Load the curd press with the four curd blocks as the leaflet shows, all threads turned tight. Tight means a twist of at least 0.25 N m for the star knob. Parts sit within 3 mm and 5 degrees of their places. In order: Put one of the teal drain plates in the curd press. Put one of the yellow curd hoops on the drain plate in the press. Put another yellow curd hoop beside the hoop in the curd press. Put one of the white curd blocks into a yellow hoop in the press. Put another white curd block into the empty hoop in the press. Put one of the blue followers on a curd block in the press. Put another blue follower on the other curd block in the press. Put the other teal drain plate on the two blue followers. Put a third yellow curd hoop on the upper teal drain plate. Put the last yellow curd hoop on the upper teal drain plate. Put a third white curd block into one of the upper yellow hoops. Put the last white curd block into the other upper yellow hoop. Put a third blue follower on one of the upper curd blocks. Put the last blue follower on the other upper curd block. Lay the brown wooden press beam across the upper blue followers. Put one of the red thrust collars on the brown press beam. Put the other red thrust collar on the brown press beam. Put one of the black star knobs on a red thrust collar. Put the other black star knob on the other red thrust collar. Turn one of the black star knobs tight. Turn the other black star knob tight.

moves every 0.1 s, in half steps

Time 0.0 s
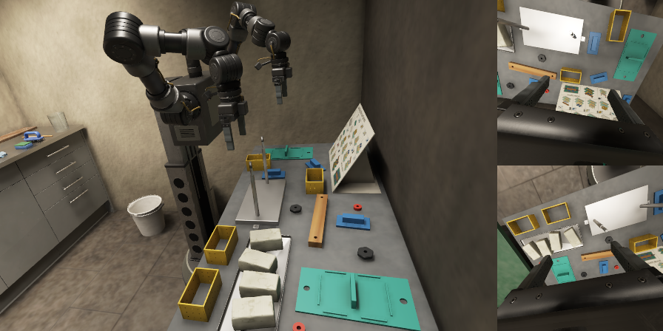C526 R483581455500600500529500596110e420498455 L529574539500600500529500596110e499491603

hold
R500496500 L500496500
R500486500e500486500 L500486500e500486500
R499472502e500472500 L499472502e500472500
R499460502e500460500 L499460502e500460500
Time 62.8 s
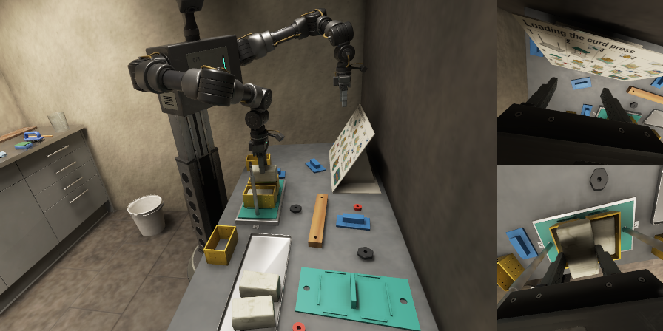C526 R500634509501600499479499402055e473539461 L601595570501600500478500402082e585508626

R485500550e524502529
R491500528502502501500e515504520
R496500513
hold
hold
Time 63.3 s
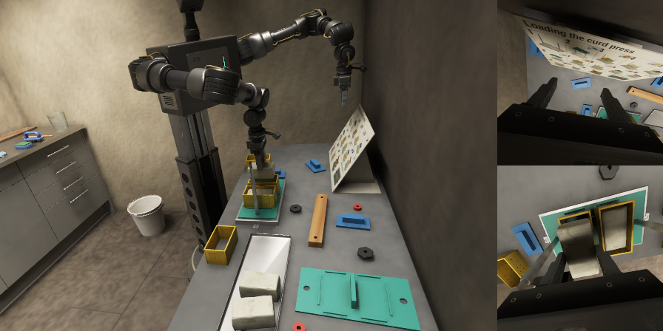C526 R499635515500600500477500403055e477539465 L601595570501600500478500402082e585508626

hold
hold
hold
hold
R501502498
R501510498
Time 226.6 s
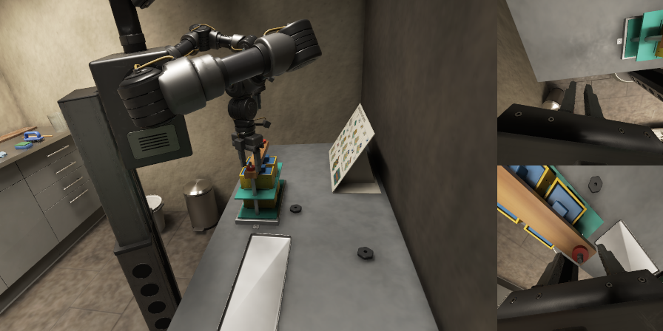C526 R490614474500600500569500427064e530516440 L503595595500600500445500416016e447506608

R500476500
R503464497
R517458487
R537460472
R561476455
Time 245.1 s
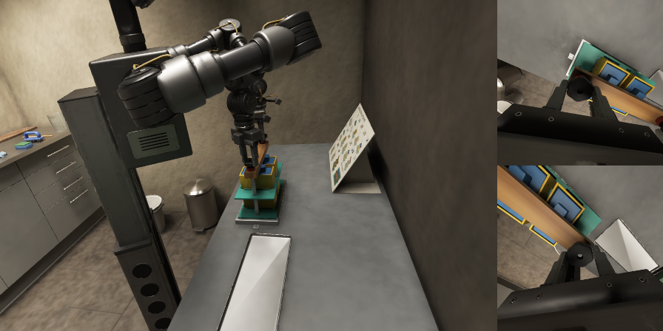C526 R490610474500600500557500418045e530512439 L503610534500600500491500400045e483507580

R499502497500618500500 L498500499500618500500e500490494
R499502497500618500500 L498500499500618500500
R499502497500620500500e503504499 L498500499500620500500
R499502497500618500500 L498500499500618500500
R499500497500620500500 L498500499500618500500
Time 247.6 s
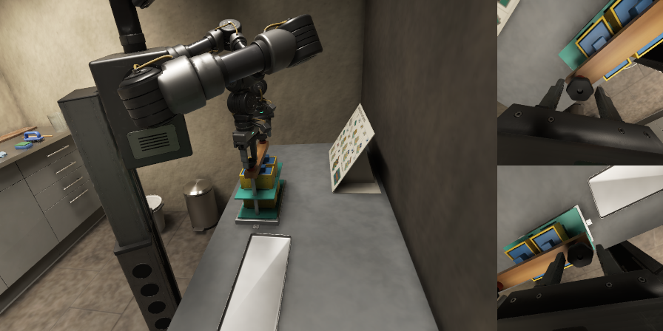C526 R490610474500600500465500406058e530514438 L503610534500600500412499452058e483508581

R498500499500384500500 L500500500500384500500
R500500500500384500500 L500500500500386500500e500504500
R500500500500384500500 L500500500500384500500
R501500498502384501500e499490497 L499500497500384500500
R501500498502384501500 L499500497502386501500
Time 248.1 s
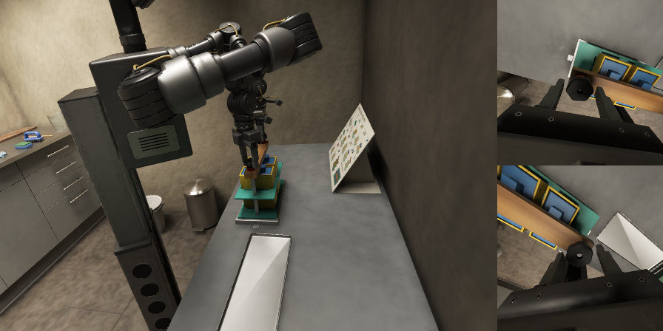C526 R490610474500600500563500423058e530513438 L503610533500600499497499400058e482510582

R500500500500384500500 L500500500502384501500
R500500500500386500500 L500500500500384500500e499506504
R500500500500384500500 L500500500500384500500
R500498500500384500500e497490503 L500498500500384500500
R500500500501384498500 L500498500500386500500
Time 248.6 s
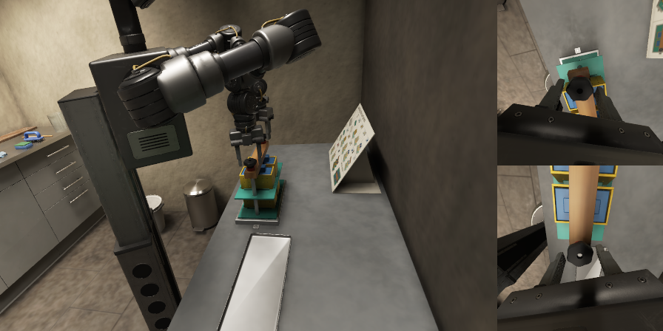C526 R490610474500600500599500515058e530511439 L503610533500600500584500446058e482512583

R500500500500384500500 L498500499500384500500
R498500499500384500500 L498502499500386500500e499508502
R500498500500384500500 L500500500500386500500
R500500500500384500500e497490503 L500500500500386500500
R500500500500384500500 L500500500500382500500
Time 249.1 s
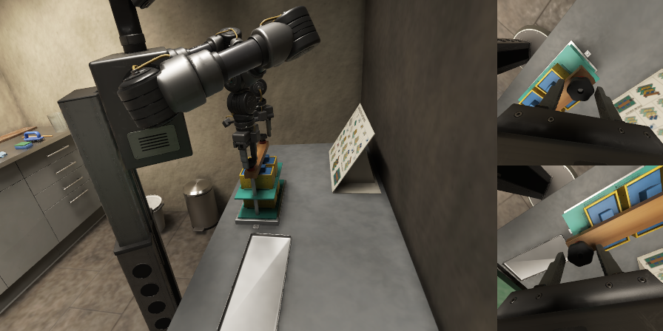C526 R490610474500600500536500593058e529509439 L503610533500600500589500545058e482515584

R500500500500394500500 L500500500500392500500
R498500499500430500500 L500500500499430502500
hold
L500500500500496500500
R500500500500500500500
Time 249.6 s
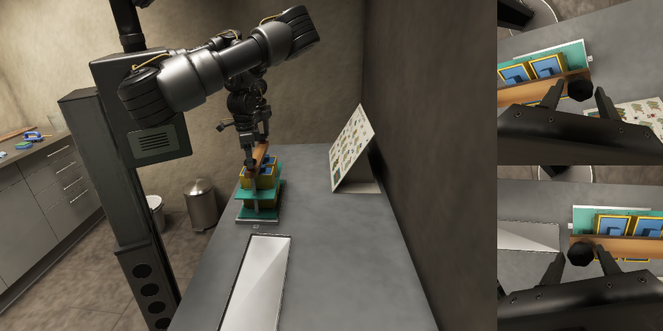C526 R490610474500600500496500600058e529509440 L503610534500600500564500577058e482516584

hold
hold
R500500500500512500476 L501498498500512500476
R500500500500528500500 L501498498500528500500e501490496
R500500500500562500500 L500500500500562500500
R501500498500596500500e503500497 L500500500500594500500
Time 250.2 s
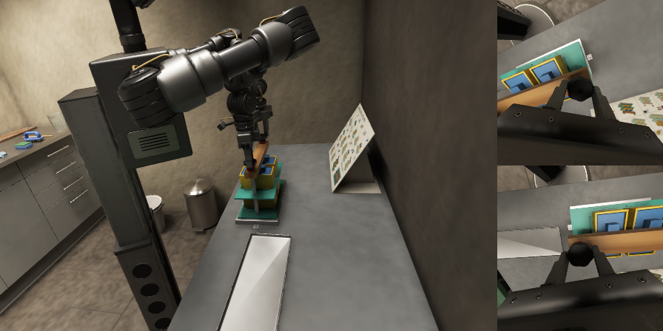C526 R490610474500600500518500598044e529509440 L503610534500600500579500561045e482515584

R501500498500614500500 L498500499500612500500
R501500498500616500500 L498500499500616500500
R501500498500616500500 L498500499500616500500e502488494
R501500498500616500500 L498500499500616500500
R501500498500616500500e501502498 L500500500500616500500
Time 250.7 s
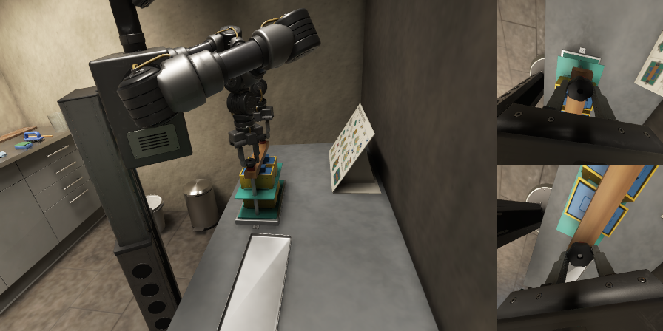C526 R490610474500600500593500536044e529511439 L503610534500600500594500465044e482513583

R501500498500618500500 L500500500500616500500
R501500498500618500500 L500500500500616500500e501490496
R501500498500616500500 L500500500500614500500
R501500498500616500500 L501500498500616500500
R499500497500614500500e501502496 L501500498498614499500e501490496
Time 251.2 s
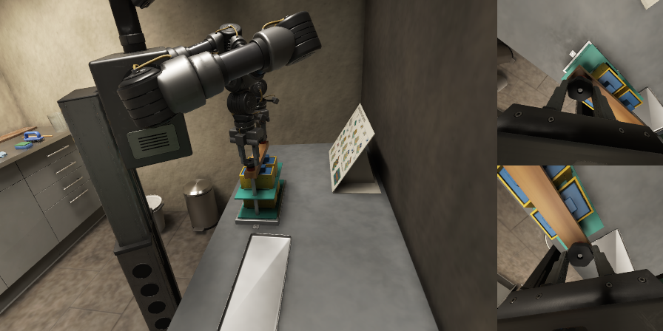C526 R490610474500600500578500437044e530513439 L503610534500600500518500402044e483511582

R499500497500616500500 L501500498498616499500
R499500497500618500500 L501500498500616500500
R499500497500616500500 L501500498500616500500
R499500497500616500500e501504496 L501500498498616499500e501492498
R499500497500616500500 L499500497498616499500
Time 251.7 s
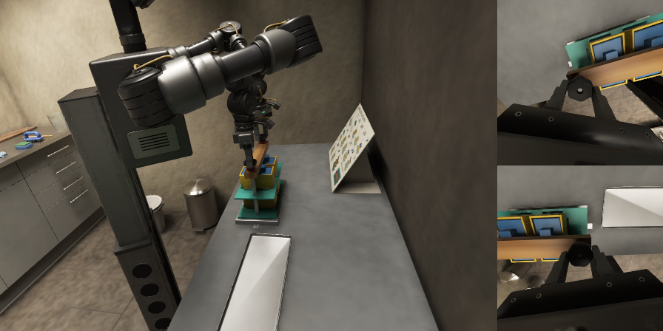C526 R490610474500600500486500401044e530514438 L503610534500600500425500434044e483509581

R499500497500616500500 L499500497500614500500
R501500498500616500500 L499500497500614500500e502490494
R501500498500616500500 L499500497500616500500
R501500498500616500500e501500498 L499500497500616500500
R501500498500616500500 L499500497500616500500
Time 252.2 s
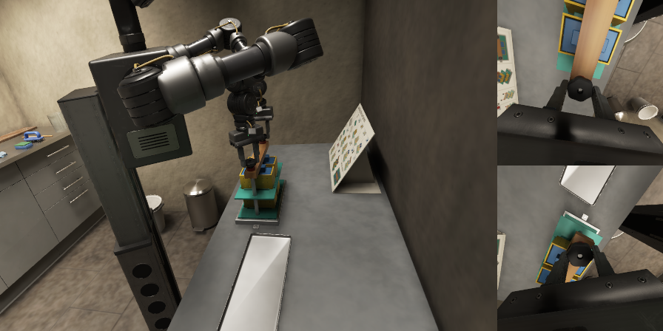C526 R490610474500600500407500462044e531515438 L503610534500600500405500531044e483506580

R501500498500616500500 L499500497500616500500e501486492
R501500498500610500500 L499500497500608500500
R501500498500572500500 L499500497500570500500
hold
hold
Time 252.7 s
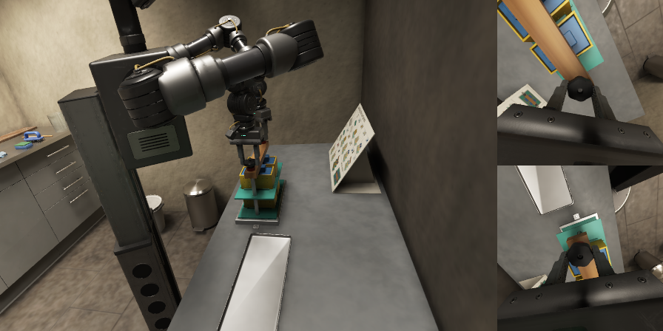C526 R490610474500600500406500534044e531516437 L503610534500600500449500586044e483504579

hold
R501500498500488500514 L499500497500490500514
R501500498500472500500 L499500497500472500500
R501500498500436500500 L499500497499436502500
R498500499500404500500e496490505 L499500497499404502500
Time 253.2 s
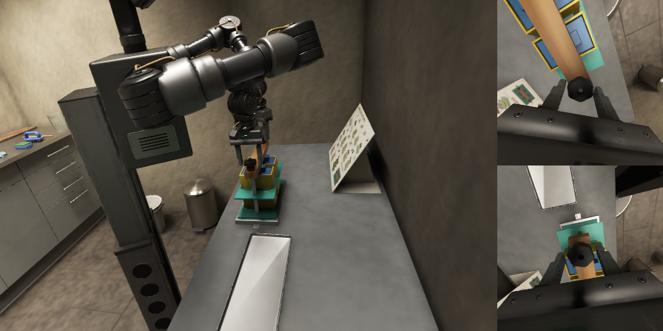C526 R490610474500600500401500513058e531516437 L503610533500600500432500573059e483505579

R498500499500386500500 L500500500500388500500
R499498502500384500500 L499500502501384498500e498506506
R500498500500384500500 L499500502500382500500
R500500500501384498500 L500498500500384500500
R501500498500384500500 L500500500500386500500
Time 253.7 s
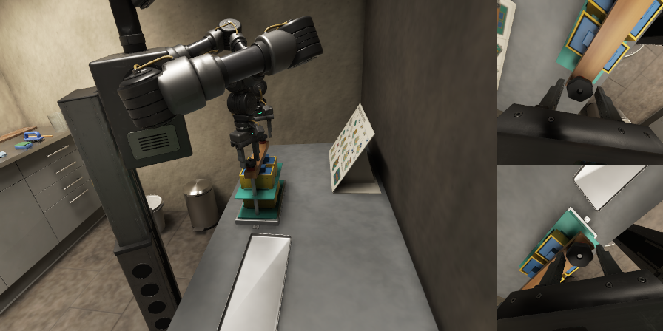C526 R490610474500600500438500422058e531515438 L503610533500600500402500480058e483508581

R500500500500384500500e497492501 L500500500500384500500e501508503
R500500500500384500500 L500500500500384500500
R500500500500384500500 L500500500500386500500
R500500500500384500500 L498500499500384500500e499508502
R500500500502384501500 L500500500500384500500
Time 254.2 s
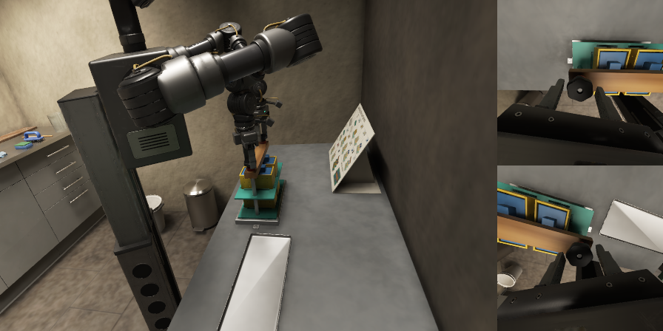C526 R490610474500600500537500407058e530513438 L503610534500600500468500405058e483510582

R498500499502384501500e498490499 L501500498500386500500
R500500500500382500500 L500500500500384500500
R500498500501384498500 L500498500500384500500e500504500
R500498500500386500500 L500498500500386500500
R500500500500384500500 L498500499500384500500
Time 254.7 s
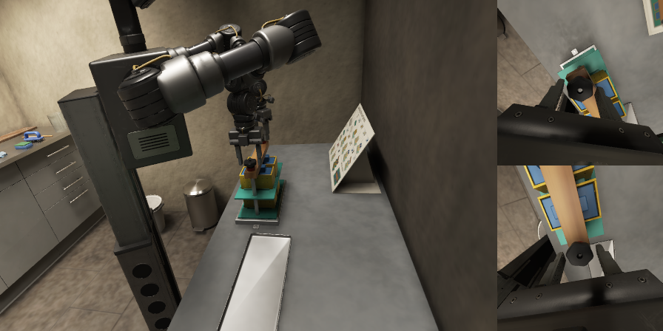C526 R490610474500600500599500484058e530511439 L503610534500600500564500423058e482512583

R501500498500382500500 L498500499499384502500
R500500500500384500500e497490503 L500500500499384502500e500506500
R500500500500384500500 L502500501500384500500
R498500499500384500500 L500500500502384501500
R498500499500384500500 L498500499500386500500
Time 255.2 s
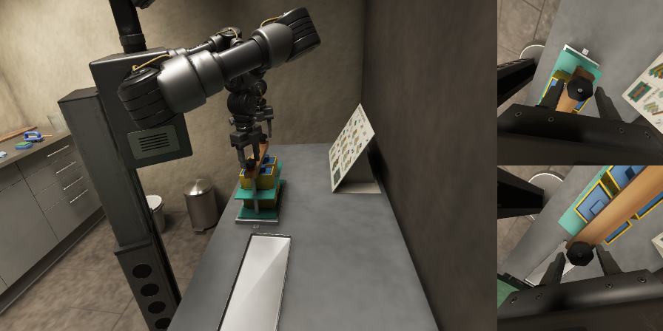C526 R490610474500600500563500577058e529510439 L503610534500600500599500517058e482515584

R500500500500384500500 L501500498500384500500e499504504
R500500500500390500500 L500500500500392500500
R500500500500430500500e497490503 L500500500500430500500
R500500500500472500500
hold
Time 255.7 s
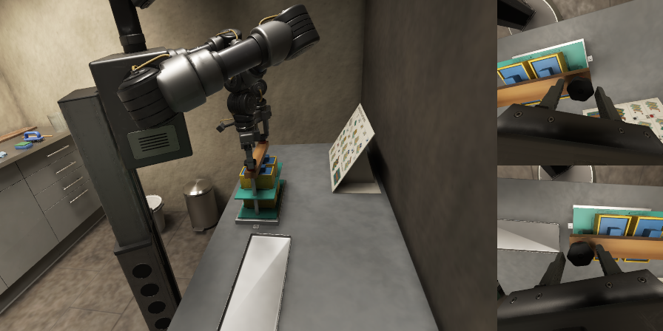C526 R490610474500600500495500600058e529509440 L503610533500600500562500578058e482516584

hold
hold
R501498498500512500476 L500498500500512500476
R500498500500528500500 L500498500500528500500
R498500499500564500500 L500500500500562500500
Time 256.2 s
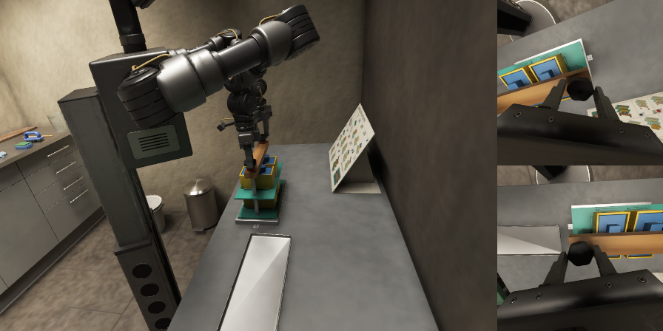C526 R490610474500600500509500600046e529509440 L503610534500600500573500568046e482516584

R498502499500596500500 L500500500500594500500
R499502497500612500500 L499500497500612500500e502488494
R499502497500616500500 L499500497500616500500
R499502497500618500500e503504499 L499500497500616500500
R499502497500618500500 L499500497500616500500
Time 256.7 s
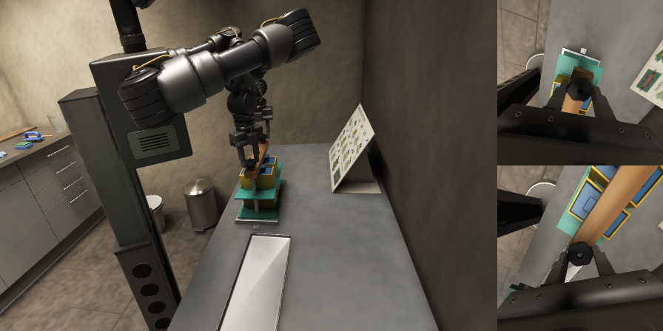C526 R490610474500600500589500546045e529510439 L503610534500600500597500476045e482514583

R501502498500618500500 L499500497500616500500
R501502498500616500500 L499500497500616500500e502490494
R501502498500616500500 L499500497500616500500
R501502498500616500500e503504499 L499500497500616500500
R501502498500618500500 L499500497500618500500
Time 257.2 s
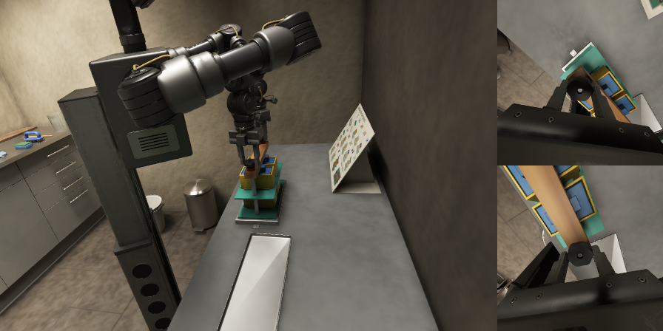C526 R490610474500600500584500446045e530512439 L503610534500600500529500404045e483511582

R501502498500618500500 L499500497500616500500e501490496
R501502498500618500500 L499500497500616500500
R501502498500618500500 L499500497500616500500
R501502498500616500500e503504497 L498500499500616500500e501490496
R501502498500618500500 L498500499500616500500
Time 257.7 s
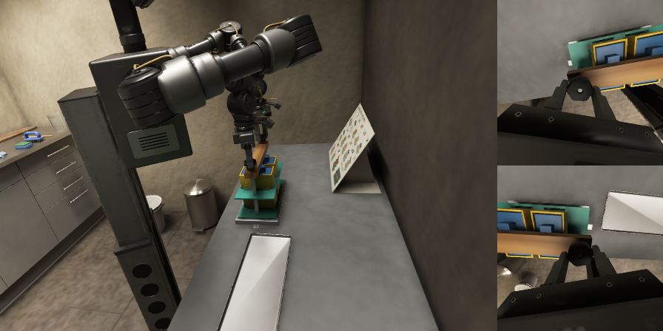C526 R490610474500600500496500400045e530514438 L503610534500600500432500427045e483509581

R501502498500616500500 L498500499500616500500
R501502498500616500500 L498500499500616500500e500488494
R501502496500618500500 L498500499500618500500
R501502496500616500500e501502498 L498500499500616500500
R501502496500616500500 L498500499500614500500
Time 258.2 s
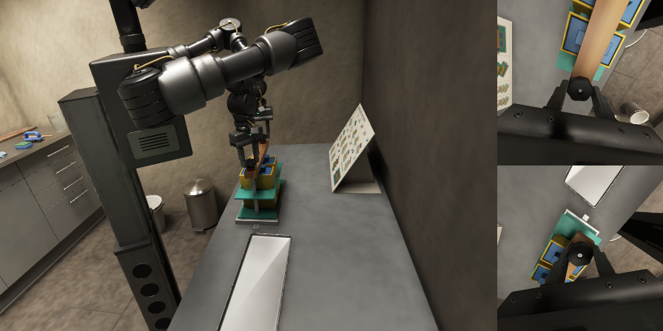C526 R490611474500600500412500453045e531515438 L503611534500600500402500521045e483507580

R501502496500618500500 L498500499500616500500
R501502496500616500500 L498500499500616500500e501488492
R501502496500608500500 L500500500500608500500
R501502496500570500500 L500500500500570500500
R499500496500528500500
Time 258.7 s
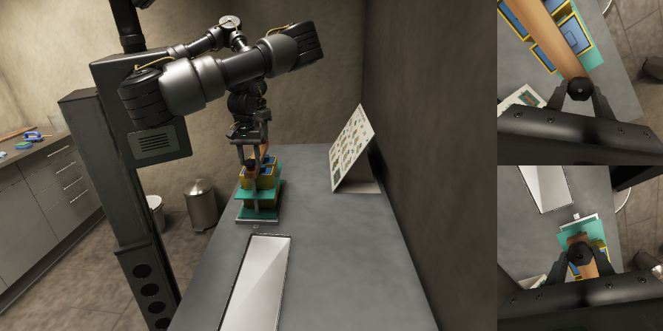C526 R490611474500600500406500534045e531517437 L503611534500600500449500586045e483504579

hold
L500500500500500500500
hold
R499500496500492500513 L500500500500494500514
R499500496500482500500 L500500500500484500500
R499500496500456500500 L500500500500456500500
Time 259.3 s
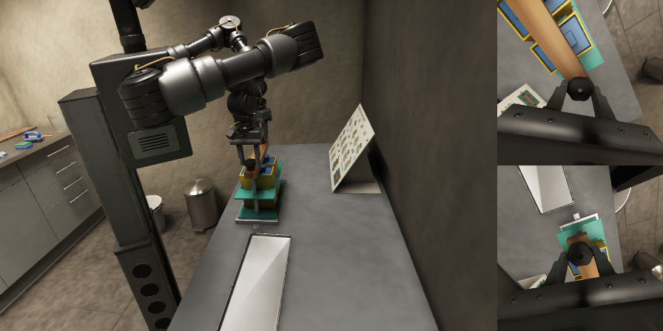C526 R490611474500600500405500530052e531517437 L503611534500600500445500584049e483505579

R501500498500418500500e497492503 L499500497500418500500
R500500500500394500500 L499500497500392500500
R499500502500384500500 L500500500500382500500
R499500502500384500500 L500500500500382500500e499508504
R500500500500382500500 L500500500500382500500
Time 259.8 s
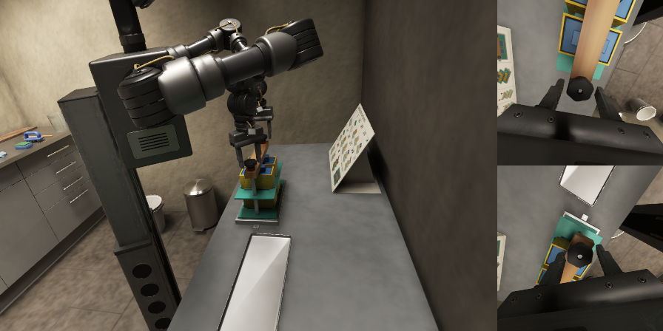C526 R490611474500600500416500445058e531516438 L503611534500600500400500509059e483507580

R500500500500384500500e497490503 L500500500500384500500
R501500498500384500500 L500500500500382500500
R500500500501384498500 L500500500500382500500e499504502
R498500499500384500500 L500500500500382500500
R498500499500384500500 L501500498500382500500
